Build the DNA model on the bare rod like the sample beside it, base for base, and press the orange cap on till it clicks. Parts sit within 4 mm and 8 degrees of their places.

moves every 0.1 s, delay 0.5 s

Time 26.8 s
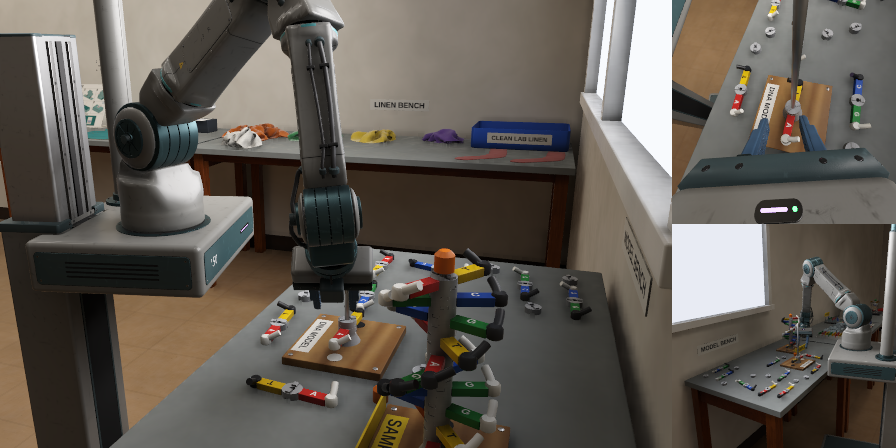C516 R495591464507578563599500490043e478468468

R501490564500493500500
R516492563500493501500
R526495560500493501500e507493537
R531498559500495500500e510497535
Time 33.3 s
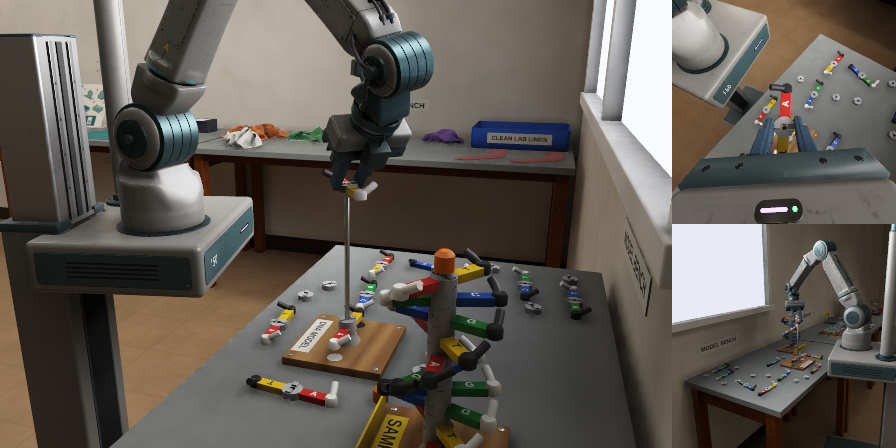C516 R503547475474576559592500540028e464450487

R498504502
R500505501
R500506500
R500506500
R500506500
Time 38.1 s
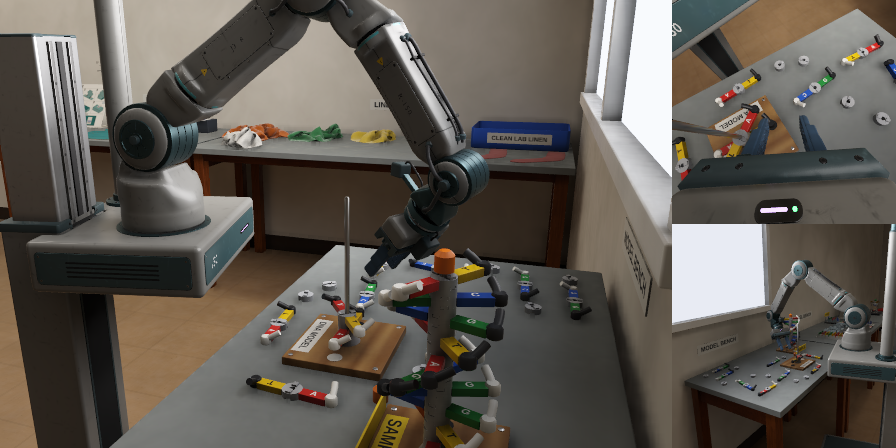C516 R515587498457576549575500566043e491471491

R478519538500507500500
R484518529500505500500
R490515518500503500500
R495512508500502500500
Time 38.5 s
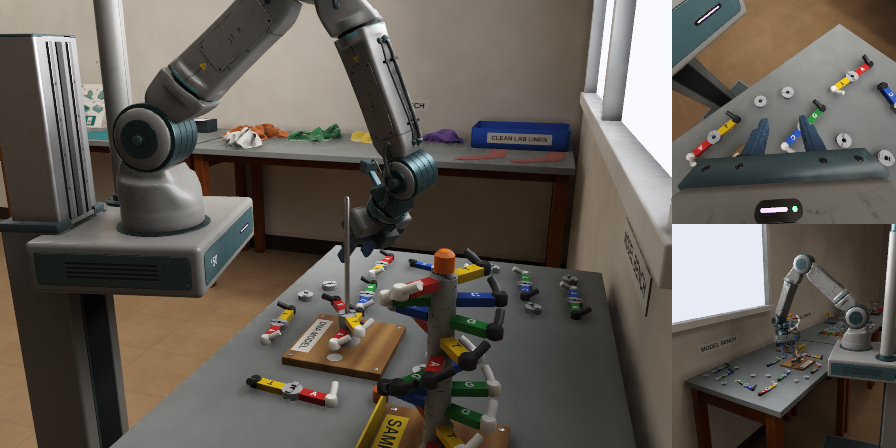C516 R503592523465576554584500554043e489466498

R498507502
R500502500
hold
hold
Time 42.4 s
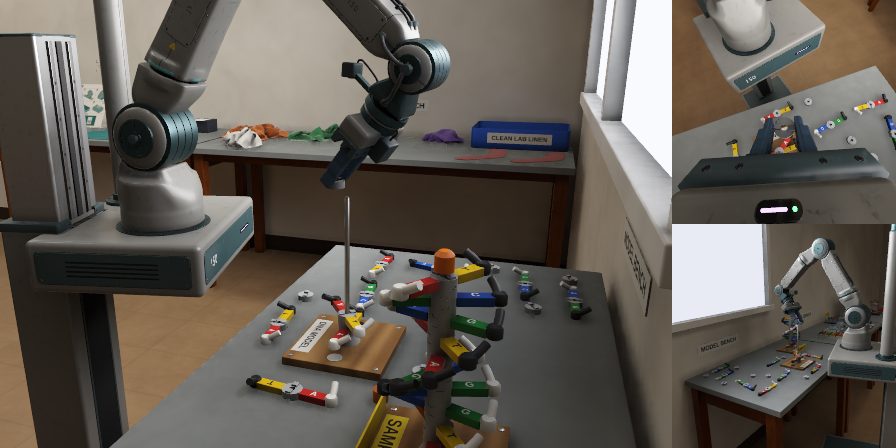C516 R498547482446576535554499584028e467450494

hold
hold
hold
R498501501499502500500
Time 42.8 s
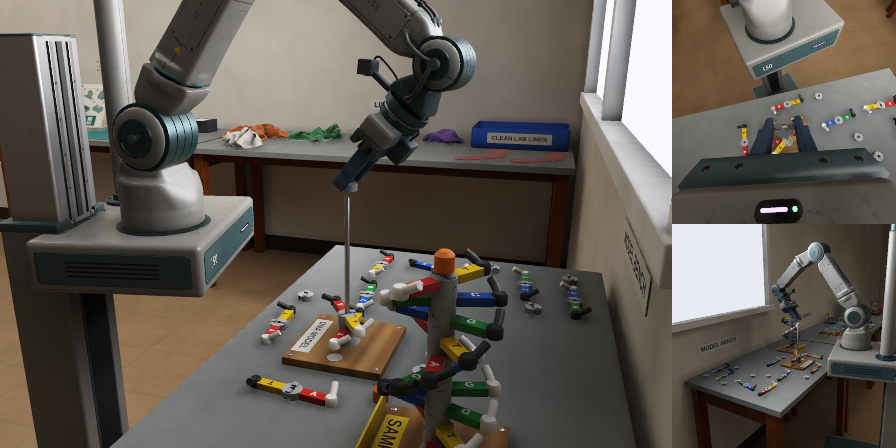C516 R502547475443576531548499588028e471453491

R497503501499504500500
R498505501500503500500
R500506500
R500507500
R500509500
R500516500
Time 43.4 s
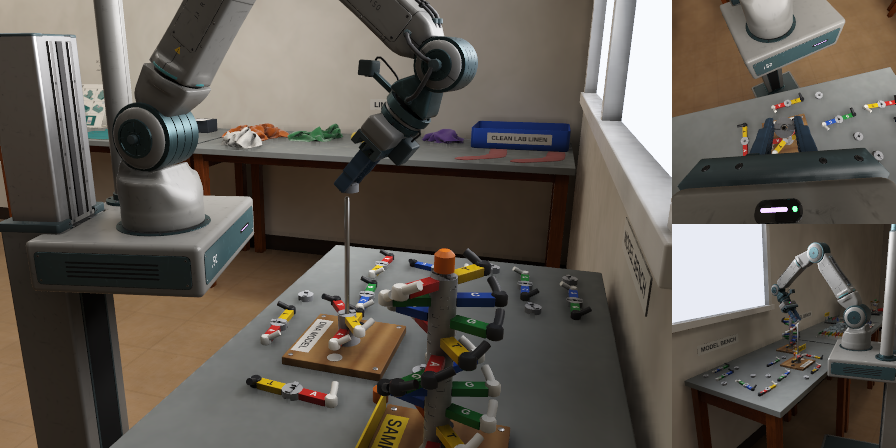C516 R502548475444576532549500587028e471453491

R500524500
R500535500
R500545500
R500551500
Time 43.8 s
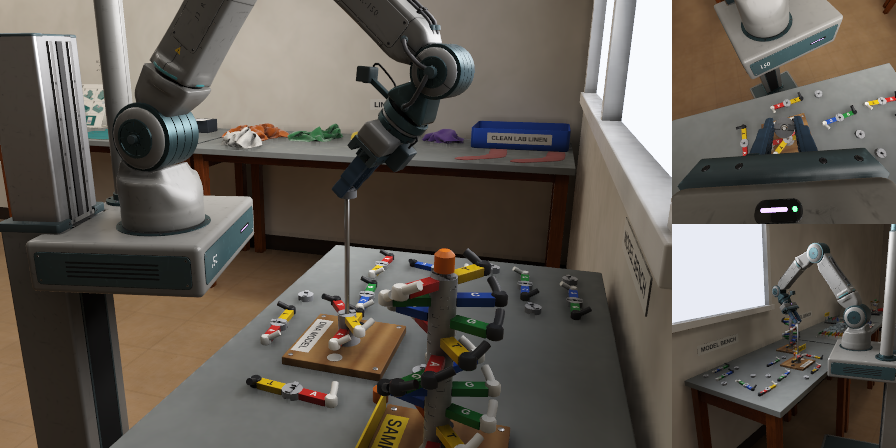C516 R501550475444576533551500586028e472454491

R500552500
R500550500
R500547500
R500541500
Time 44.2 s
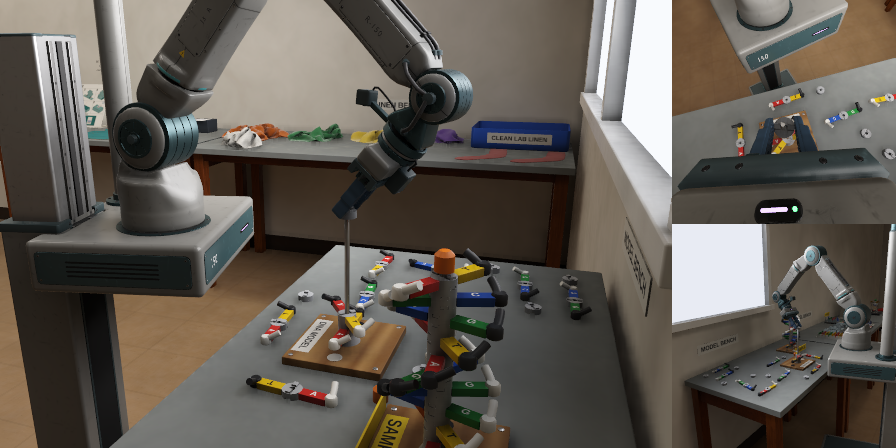C516 R501562475444576533551500586028e479460488

R500532500
R500522500
R500514500
R500507500
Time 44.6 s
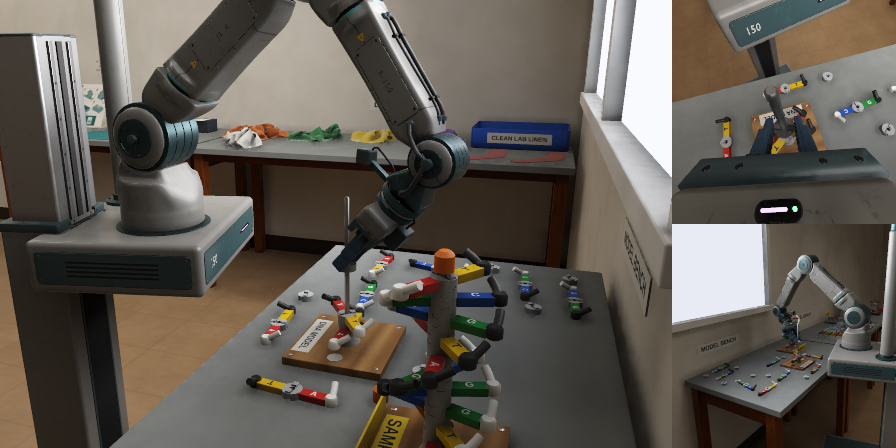C516 R501584475444576533551500586028e489471483

hold
hold
hold
R500500500500501500514
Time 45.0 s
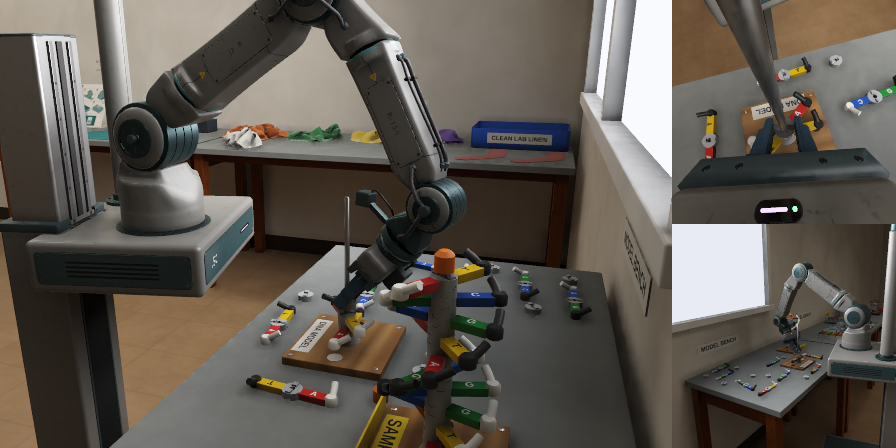C516 R501597475444576533551500586028e494478481

hold
R500500500500500500500
hold
hold
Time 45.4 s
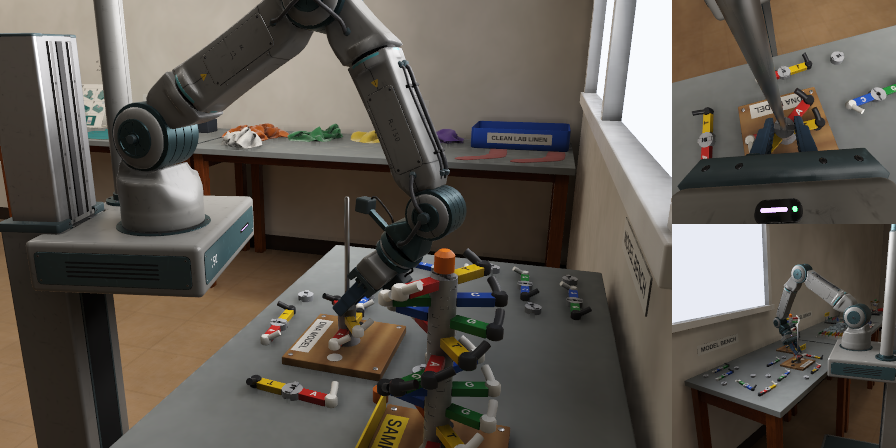C516 R501598475444576533551500586028e494478481

hold
R505489497
R512478494500502500500
R524474491500508500500
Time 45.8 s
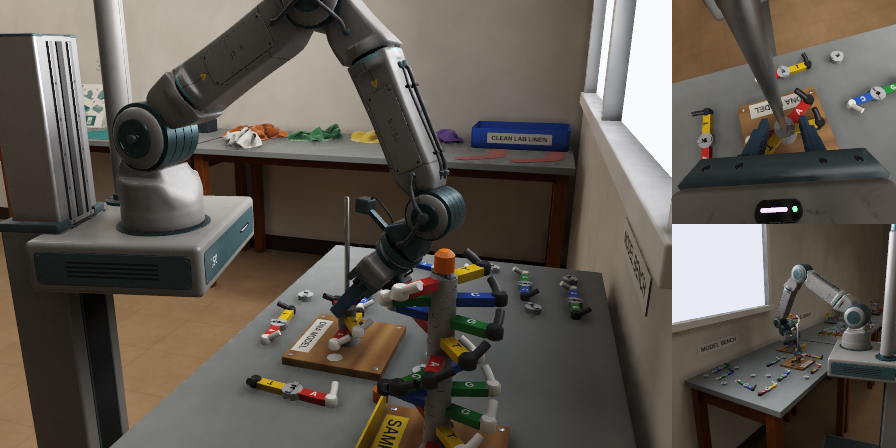C516 R501598475444576533551500586042e494478481

R535477490500515500500
R543485491500525500500
R546494496500532500500
R545502504501536500500
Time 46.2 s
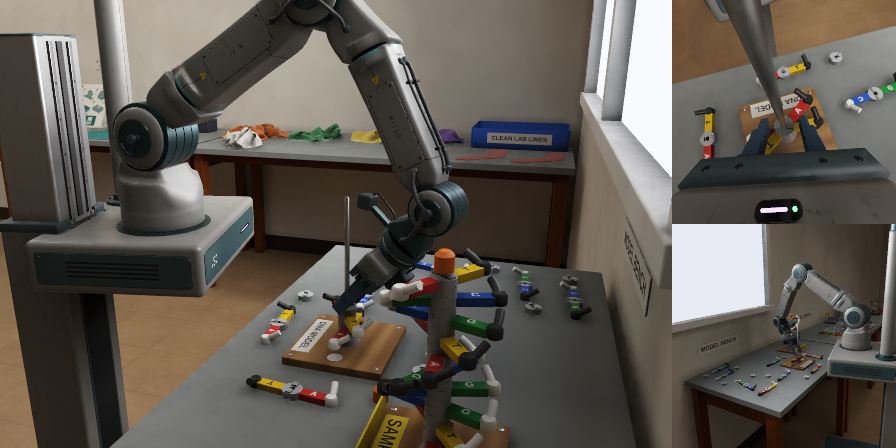C516 R504593474445576534552500585042e493476481

R542508512501537500500
R536516516500535500500
R530524515500531499500
R522528512500525499500
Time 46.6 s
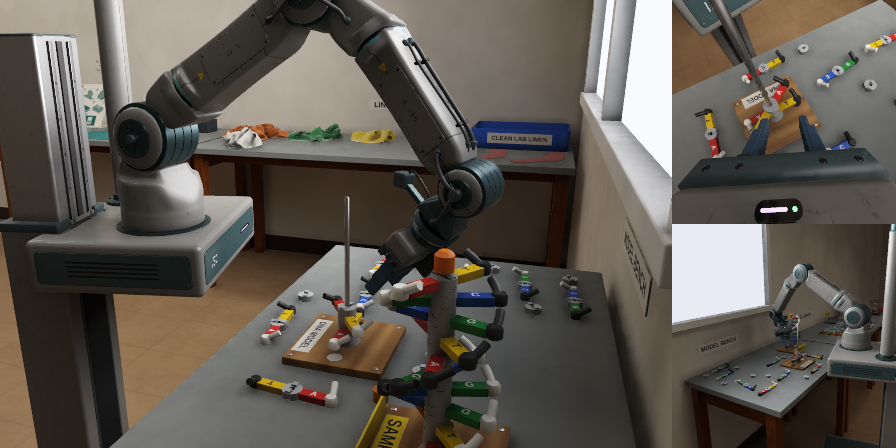C516 R521587471459576550577500564042e493480477

R515528508500517499500
R508523505500509500500
R503516503500504500500
R500508501
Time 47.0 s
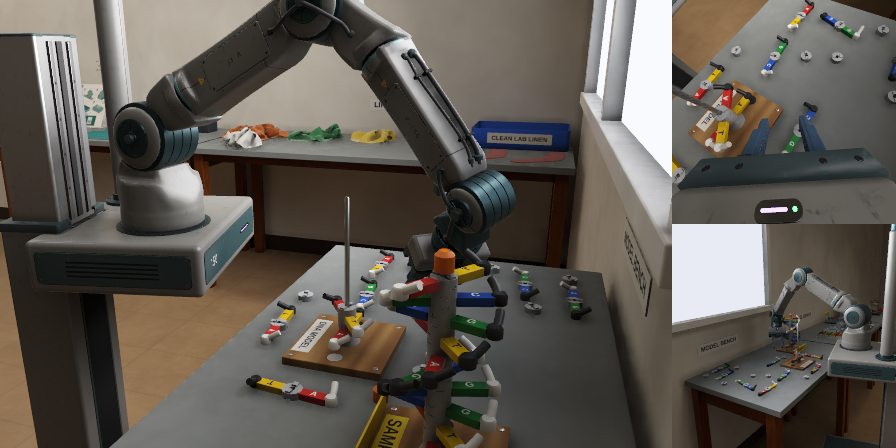C516 R536593476487576564598500519042e494484473

hold
hold
hold
hold
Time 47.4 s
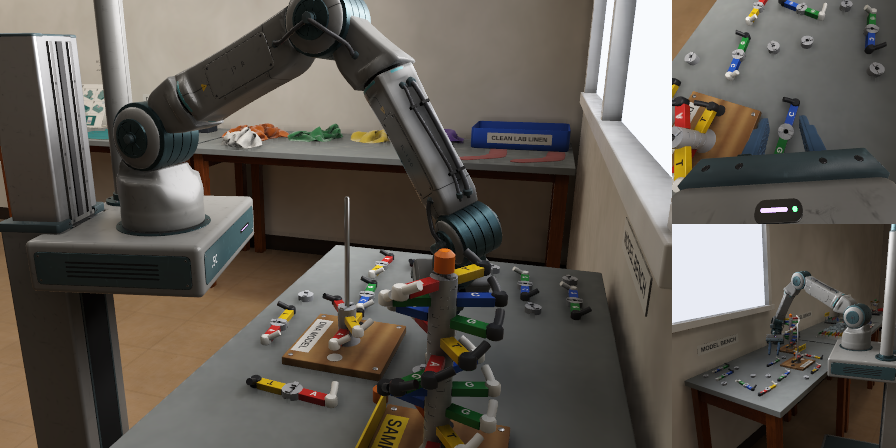C516 R541602479498576565600500503042e496489472

R500513500
R500525500
R500527500
R500520500
R500511500
R500504500
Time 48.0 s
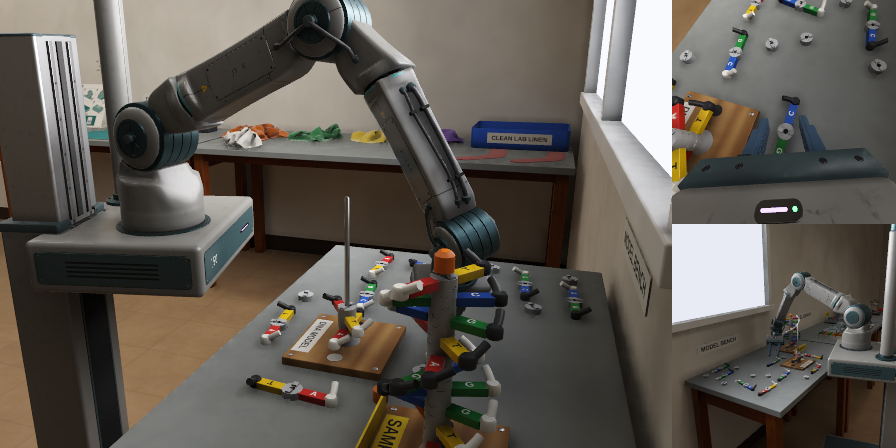C516 R541603479499576565600500502042e497490471

hold
R500500500499500500460
R500500500499500500460
R500500500500500500469
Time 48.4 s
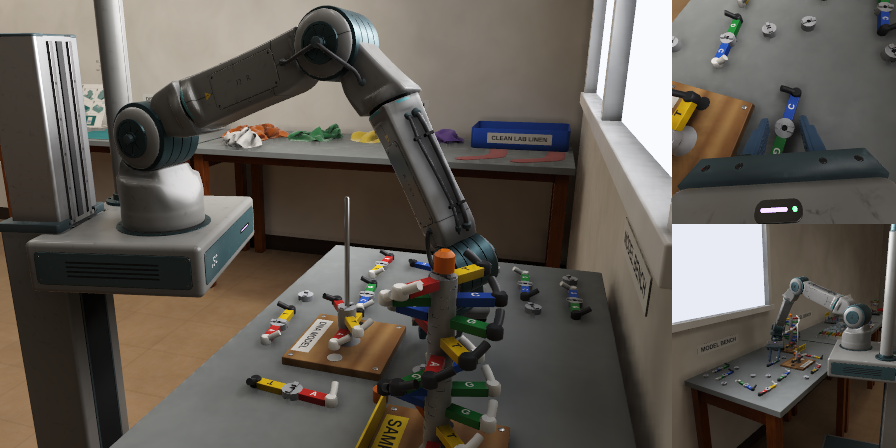C516 R540613479498576565600500502042e499497469

hold
hold
hold
hold
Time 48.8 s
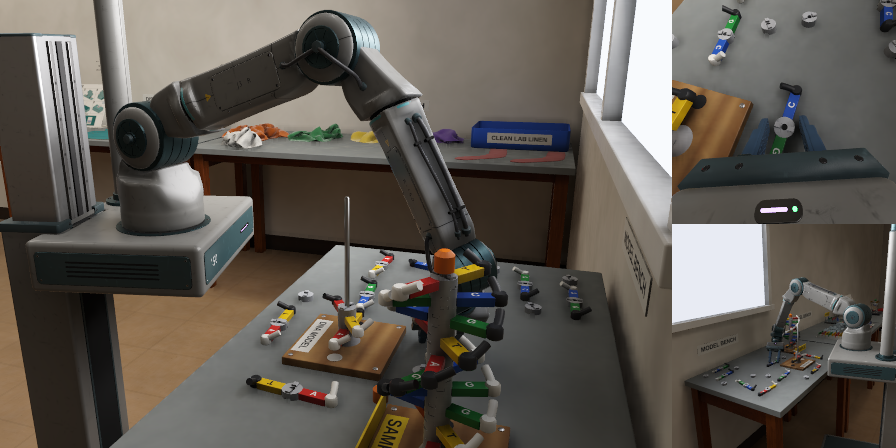C516 R541614479498576565600500502029e499497469

hold
R499489500
R498476500500498500500
R494461500500493500500
R489452500500487500500
R484446498500482500500e488468517
R480444497500478500500
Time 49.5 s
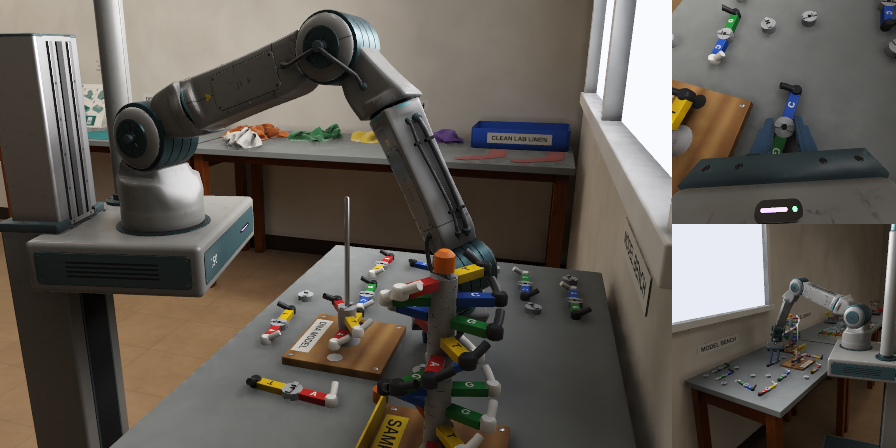C516 R541613479498576565600500502029e499496470

R478444498500475501500
R476445497500473501500
R474447497500472501500
R474448497500472501500
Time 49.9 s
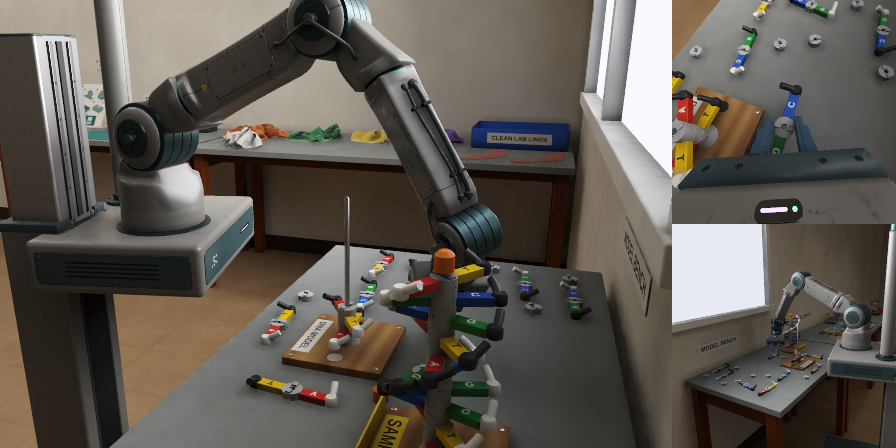C516 R537596478491577564599499515029e494483475

R472450497500471501500
R470453497501471501500
R468462498501472501500
R468472499500473501500
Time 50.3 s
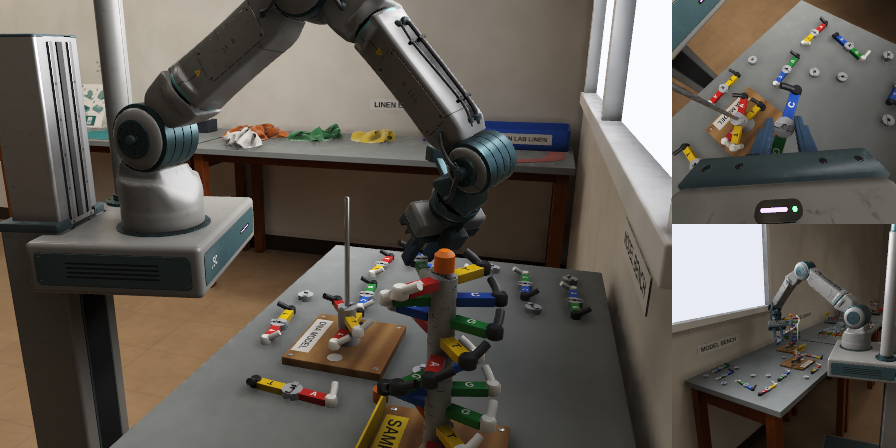C516 R528572477469577556587499550029e487470482

R470485498500477501500
R475496497500482501500
R482502497500487500500
R489502498500492500500
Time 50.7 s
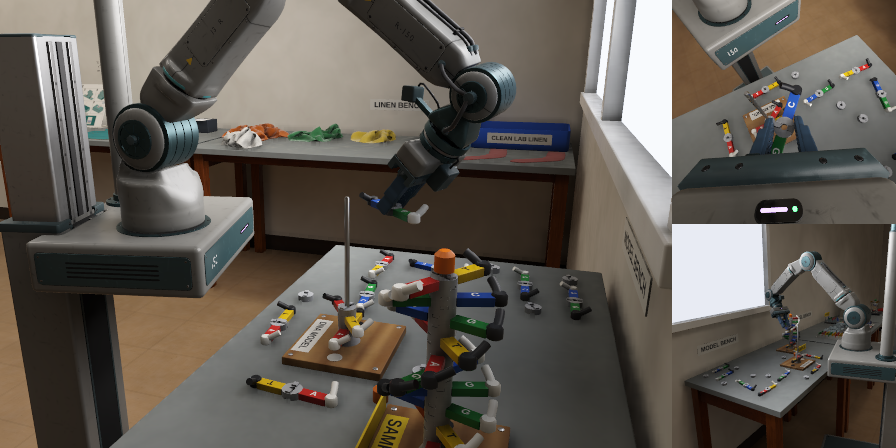C516 R516552476449577538559499581029e478459488

R495501499500496500500
hold
hold
hold
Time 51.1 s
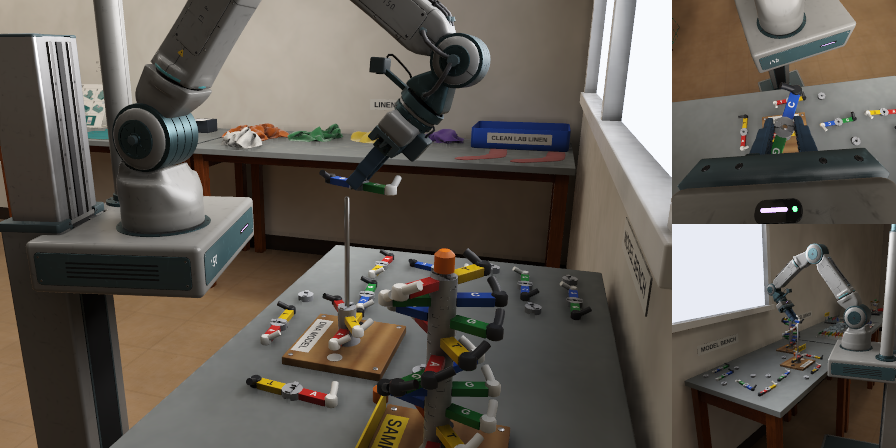C516 R504547475439576521532500595029e472453493

hold
R498502500
R497504500
R498505500
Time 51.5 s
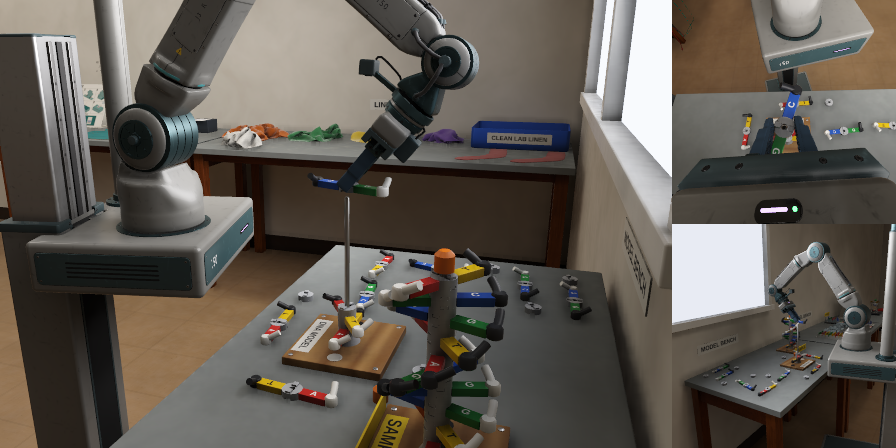C516 R502547475438576517527500596029e471453493

R500506500
R500507500
R500509500
R500515500
R500522500
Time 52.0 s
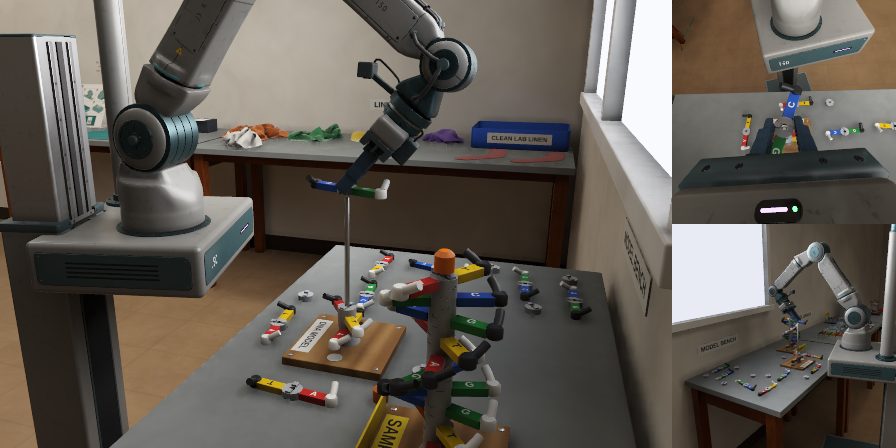C516 R501549475438576518527500596029e471453493

R500533500
R500543500
R500549500
R500549500
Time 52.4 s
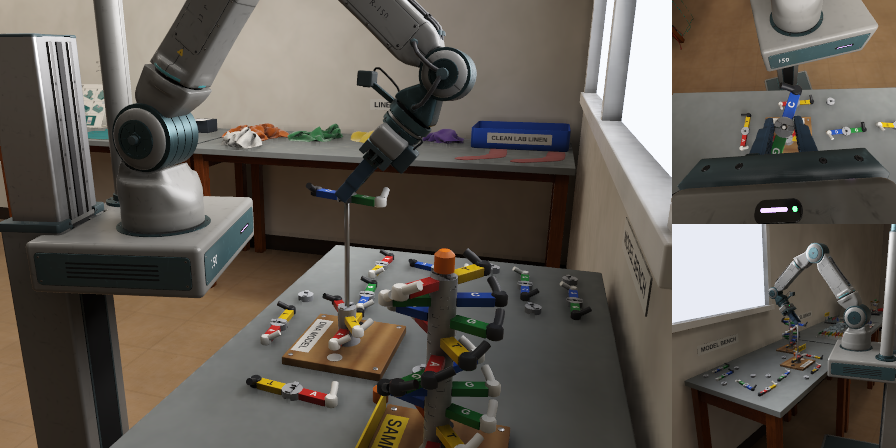C516 R501553475438576518527500596029e473455492

R500547500
R500545500
R500538500
R500530500
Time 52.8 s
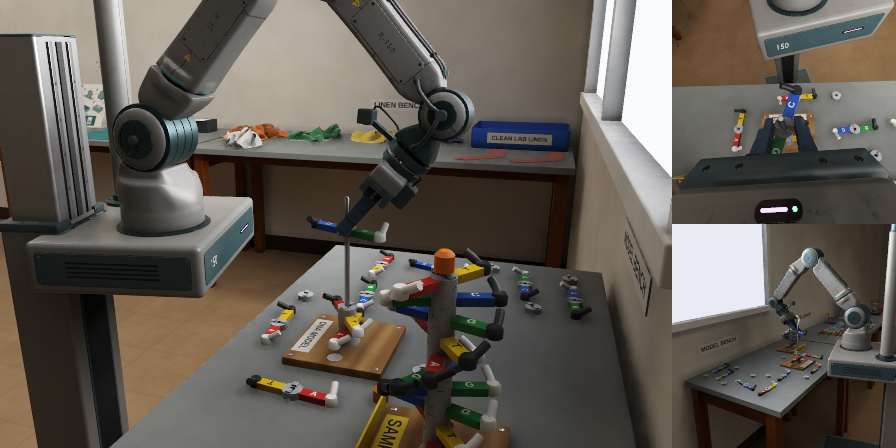C516 R501570475437576518527500596029e482462489

R500520500
R500513500
R500506500
hold
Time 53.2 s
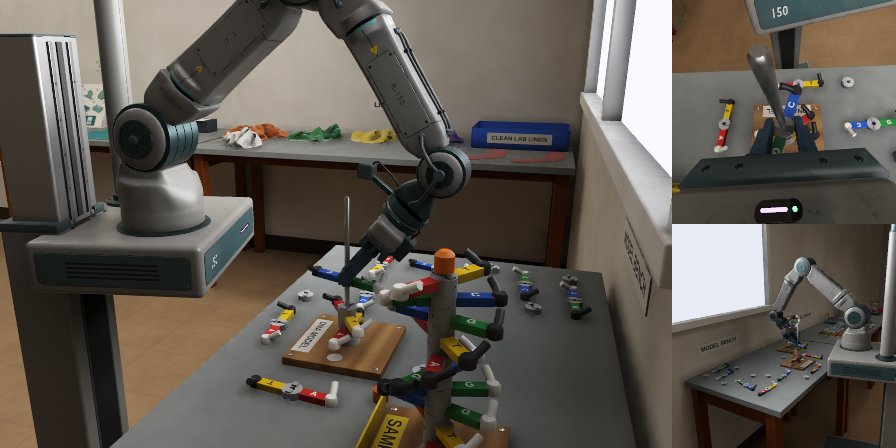C516 R501589475437576518527500596029e491472486

hold
R500500500500500500514
hold
hold
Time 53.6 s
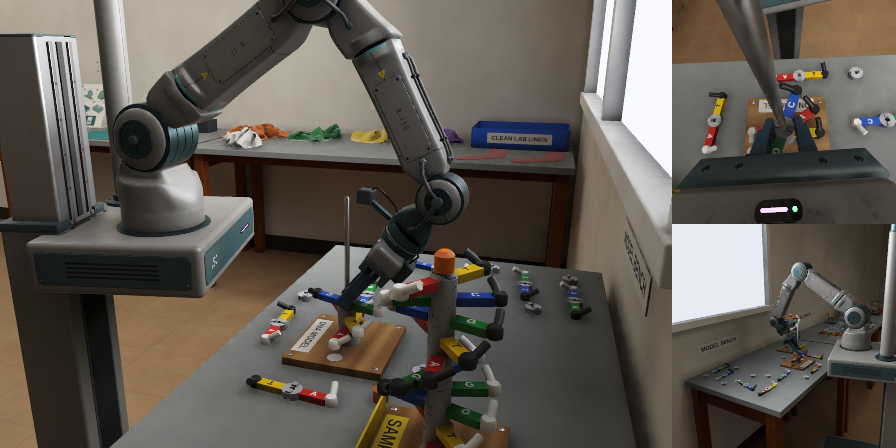C516 R501595475438576518527500596029e494476485

hold
hold
hold
R506489499
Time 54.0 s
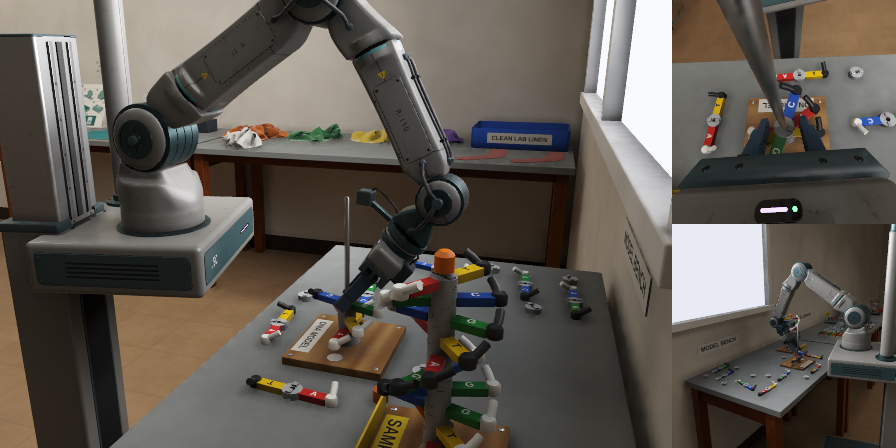C516 R501595475438576518527500596043e494476485

R512479498
R521473500499499500500
R526473505500497500500
R524478516500496500500
R515486528500496500500
R500492543500496500500
R486496552
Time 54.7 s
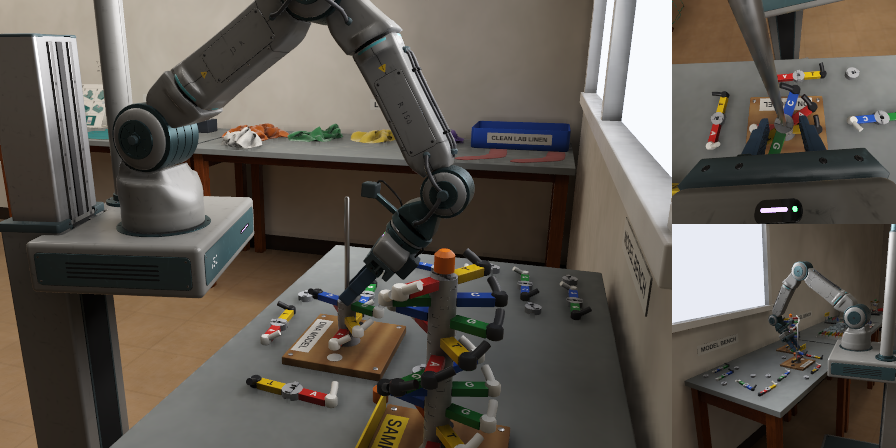C516 R504590474438576517527500596043e492474486

R473503553
R465510551
R461518548
R460523545501501500500
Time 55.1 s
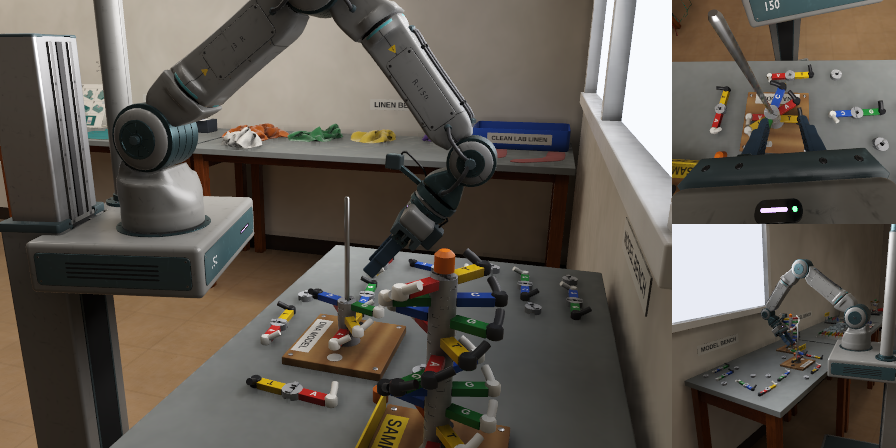C516 R513581483437577514522500598043e492471493

R462527539501502500500
R467528533
R474527525500501500500
R482524518500501500500
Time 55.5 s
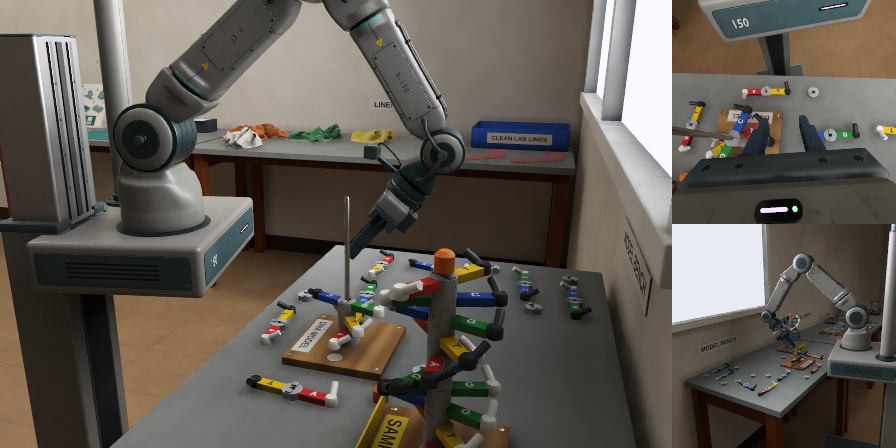C516 R501584505437577513520500598043e488465503

R490519511
R495513505
R499507501
R500502500
